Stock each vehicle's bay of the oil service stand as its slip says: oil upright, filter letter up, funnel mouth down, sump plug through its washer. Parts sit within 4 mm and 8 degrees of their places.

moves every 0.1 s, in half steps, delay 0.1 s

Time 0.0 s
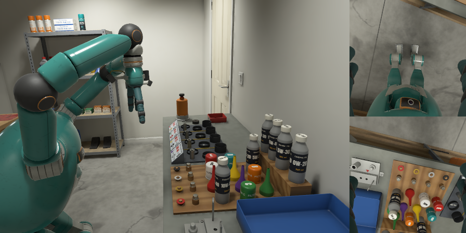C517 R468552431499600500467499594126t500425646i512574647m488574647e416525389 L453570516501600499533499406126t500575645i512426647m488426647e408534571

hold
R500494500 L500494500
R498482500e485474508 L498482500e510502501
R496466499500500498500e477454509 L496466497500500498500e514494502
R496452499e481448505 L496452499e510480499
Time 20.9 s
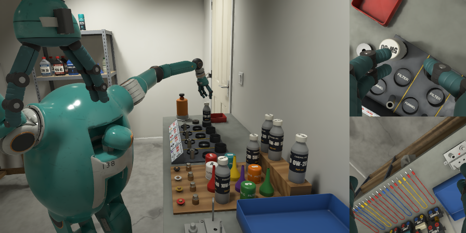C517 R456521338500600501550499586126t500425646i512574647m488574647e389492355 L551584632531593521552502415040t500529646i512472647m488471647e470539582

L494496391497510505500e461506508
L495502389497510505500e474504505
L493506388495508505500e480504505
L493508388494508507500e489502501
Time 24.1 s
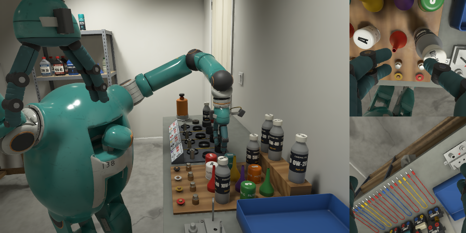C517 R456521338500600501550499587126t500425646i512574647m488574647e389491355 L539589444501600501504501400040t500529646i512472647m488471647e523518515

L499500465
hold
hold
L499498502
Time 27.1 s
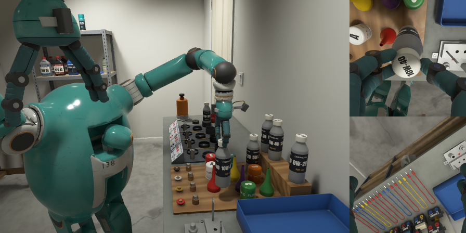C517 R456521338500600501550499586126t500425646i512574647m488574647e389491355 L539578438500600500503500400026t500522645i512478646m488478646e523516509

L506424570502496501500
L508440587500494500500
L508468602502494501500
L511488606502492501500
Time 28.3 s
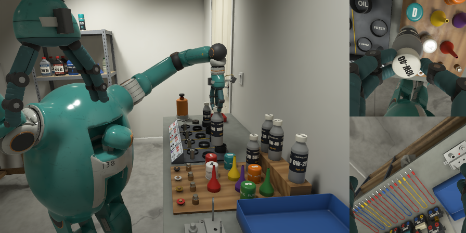C517 R456521338500600501550499586126t500425646i512574647m488574647e389491355 L545568501501600500516500401026t500522645i512478646m488478647e503521558

L508512608502492501500
L510512608500492500500
L508514608500492500500
L509514606502494501500e458528534
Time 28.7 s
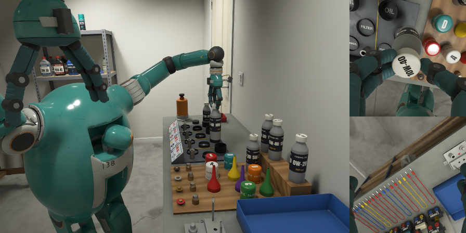C517 R456521338500600501550499586126t500425646i512574647m488574647e389491355 L547571524500600500522499403026t500522645i512478646m488478647e492527569

L509512606502494501500
L509512604500494500500
L508514608502492501500
L508512608502492499500
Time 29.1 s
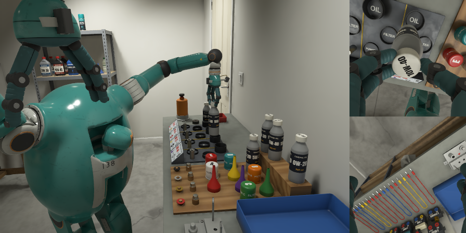C517 R456521338500600501550499586126t500425646i512574647m488574647e389491355 L548575547500600499527500404026t500522645i512478646m488478647e483532576

L508512608502492499500
L509512606500494500500e485512508
L508514608500494500500
L509514606502492501500
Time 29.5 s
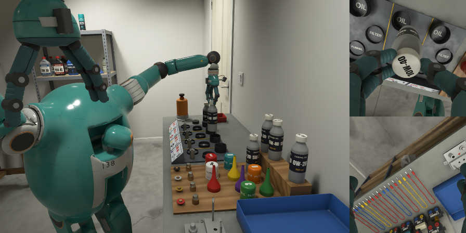C517 R456521338500600501550499586126t500425646i512574647m488574647e389491355 L550578570500600499532499405026t500522645i512478646m488478647e478534578

L506514607502492501500
L509512606502494499500
L509512606502494499500
L508512600500494500500
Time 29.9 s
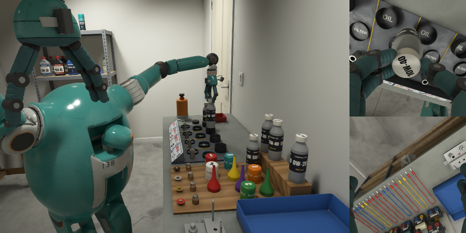C517 R456521338500600501550499586126t500425646i512574647m488574647e389491355 L552581593500600500537500407026t500522645i512478646m488478647e479533578

L507510581500496500500
L507506560
L504502532
L501498511
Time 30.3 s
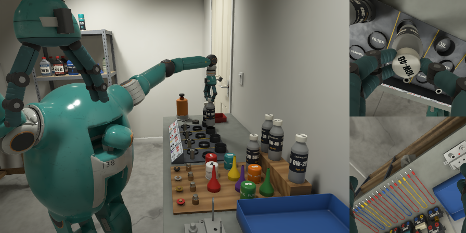C517 R456521338500600501550499586126t500425646i512574647m488574647e389491355 L553584609500600500539500408026t500522645i512478646m488478647e488531573

hold
hold
L505512497504500501500
L507528496505500503500
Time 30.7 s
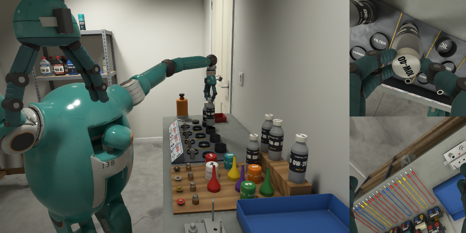C517 R456521338500600501550499586126t500425646i512574647m488574647e389491355 L553584610500600500539500408026t500522645i512478646m488478647e489530572

L505540495
L503544497
L500542500
L498538499
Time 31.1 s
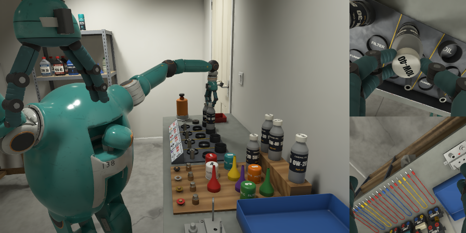C517 R456521338500600501550499586126t500425646i512574647m488574647e389491355 L554593609498600502539503408026t500522645i512478646m488478647e490531572

L498528499
L500518500
L500508500
hold
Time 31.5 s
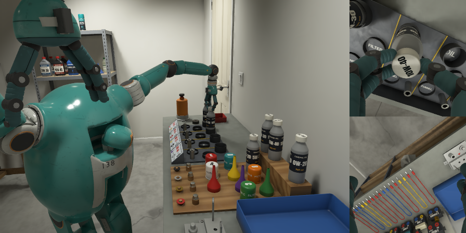C517 R456521338500600501550499586126t500425646i512574647m488574647e389491355 L554598609499600502539503408026t500522645i512478646m488478646e490531572

hold
hold
L502504501t500492498i500506499m500507498
Lt500501500i500501500m500501500
L501504498t500502500i500499500m500499500
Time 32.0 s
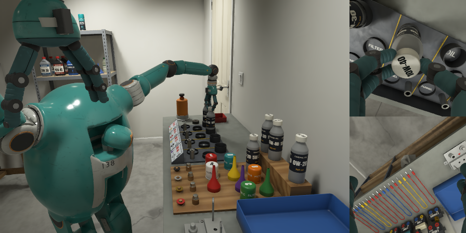C517 R456521338500600501550499586126t500425646i512574647m488574647e389491355 L554598609499600502539503408027t500522645i512478646m488478647e490531572

Lt500503500i500497500m500497500
Lt500503500i500496500m500496500
Lt500504500i500495500m500495500
Lt500504500m500496500
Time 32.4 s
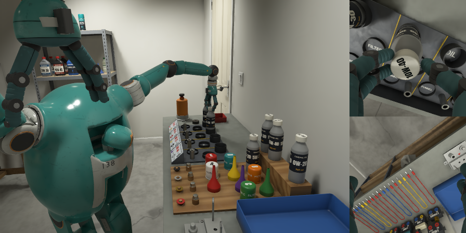C517 R456521338500600501550499586126t500425646i512574647m488574647e389491355 L554599609499600502539503408036t500527645i512474646m488473647e490531572

L500500500m500497500
L500488500m500499500
L501466498m500501500
L504448485
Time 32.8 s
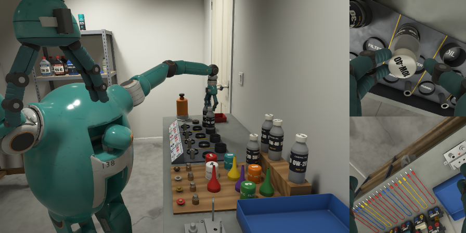C517 R456521338500600501550499586126t500425646i512574647m488574647e389491355 L554597609499600502539503408041t500529645i512472646m488470647e490531572

L511440459
L520444433501504498500
L526456412502512494500
L530470398502516492500
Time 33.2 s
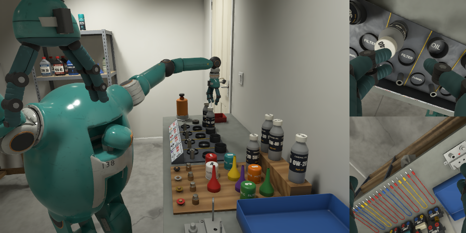C517 R456521338500600501550499586126t500425646i512574647m488574647e389491355 L557585598500600503537502407040t500529645i512472646m488471647e488530573

L531480392503516490500
L532484390503516490500
L531488392500516492500
L531490392500516492500
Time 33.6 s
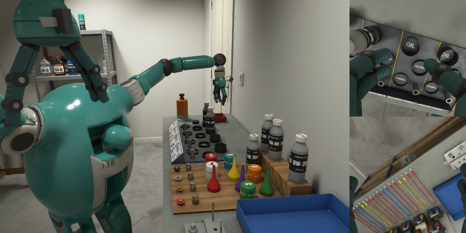C517 R456521338500600501550499586126t500425646i512574647m488574647e389491355 L564580576507600505526503403040t500529645i512472646m488471647e486530574

L531490392500516492500
L529490392500516492500
L532490390499516489500
L531490392499516489500
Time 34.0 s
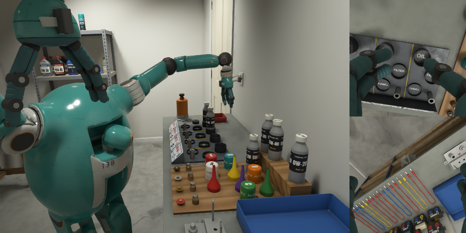C517 R456521338500600501550499586126t500425646i512574647m488574647e389491355 L571578552514599504514502401040t500529645i512472646m488471647e491528571

L531488392500516492500
L529488392500516492500
L531490392499516489500
L531490392499516489500
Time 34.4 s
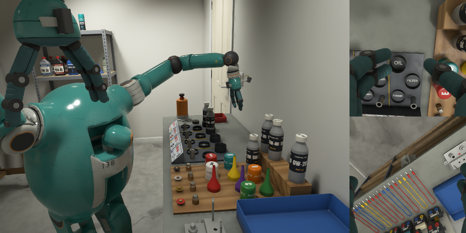C517 R456521338500600501550499586126t500425646i512574647m488574647e389491355 L578575529522598502503502400040t500529645i512472646m488471647e499526564

L531490392498516491500
L531490392498516491500e543484449
L531490394498516491500e540484444
L529488392499516489500e539488440
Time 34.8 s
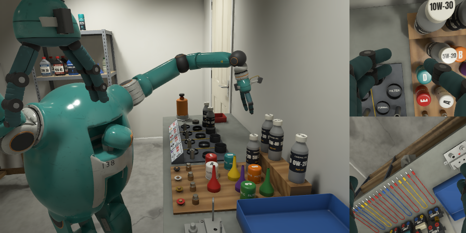C517 R456521338500600501550499586126t500425646i512574647m488574647e389491355 L584573506528596499491501400040t500529645i512472646m488471647e508524553

L529492394498516491500e538492438
L531486392496516491500
L531488392496516491500
L531492392496516491500
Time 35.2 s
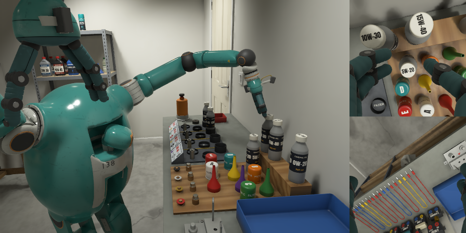C517 R456521338500600501550499586126t500425646i512574647m488574647e389491355 L592570480535594493478501402040t500529645i512472646m488471647e519521535

L531490392496516491500
L531490392496516491500
L531490394497516489500
L529492394496516491500
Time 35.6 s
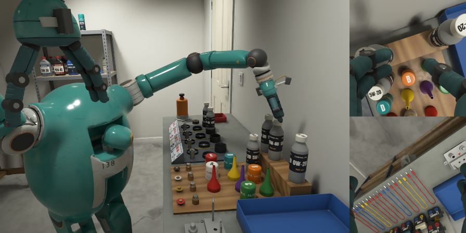C517 R456521338500600501550499586126t500425646i512574647m488574647e389491355 L598568460539591487468501405040t500529645i512472646m488471647e523522523

L531498394496516491500
L527508408496514493500
L519520430
L511520459
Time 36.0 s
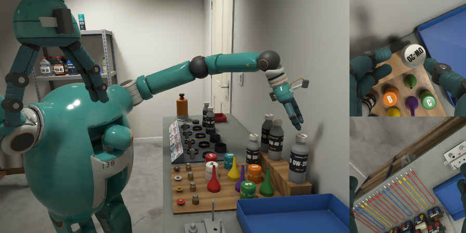C517 R456521338500600501550499586126t500425646i512574647m488574647e389491355 L604568439542589481458500409040t500529645i512472646m488471647e527525504

hold
hold
L499500502
hold
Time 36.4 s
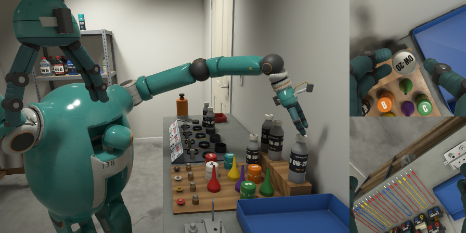C517 R456521338500600501550499586126t500425646i512574647m488574647e389491355 L605570435543588481458500409040t500529645i512472646m488471647e527527498

L501508502
L504518507
L504526507
L501530504
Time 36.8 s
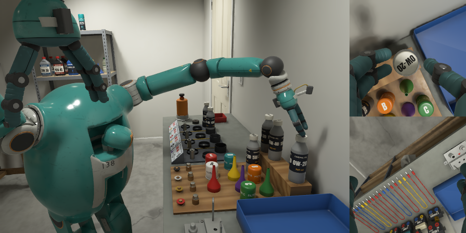C517 R456521338500600501550499586126t500425646i512574647m488574647e389491355 L606573436543588481458500409040t500529645i512472646m488471647e528528499

L500528500e500502506
L500524500
L500514500
L499506502
